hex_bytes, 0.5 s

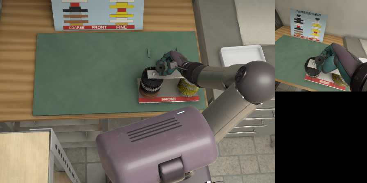R 187 1178 603, -50 87 1, 2 0 100, 18, tips 15 24 124, 15 68 125, 7 45 63, -10 43 56, -22 41 51. Base. Camera 1411, 7 92 39, 100 -8 0

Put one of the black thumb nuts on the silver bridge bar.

86D7C8860800800800F7C800800800800800800800800800800800800800800800800800800
